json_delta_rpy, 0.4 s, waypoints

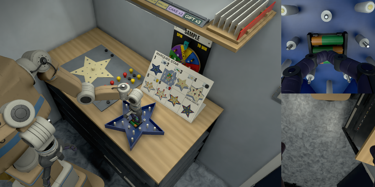R 347 -20 417, 0 0 -100, 0 100 0, 126, tips 0 -74 146, 0 74 147. L 397 477 33, 0 1 -100, -94 33 0, 0, tips 0 4 143, 0 -5 145. Base. Camera 704 -166 1158, -25 58 -77, 91 41 1

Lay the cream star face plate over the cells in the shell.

{"right": {"position": {"x": -0.2, "y": -0.4, "z": 0.0}}, "left": {"position": {"x": 0.0, "y": -0.5, "z": 12.9}, "rotation": {"roll": -1.0, "pitch": 0.3, "yaw": 3.2}, "thumb": {"thumb_x": 0.0, "thumb_y": 3.8, "thumb_z": -3.5}, "index": {"index_x": 0.0, "index_y": 4.0, "index_z": -7.0}}, "base": {"forward": 0.0, "left": -0.1, "turn_left": 0.0}}
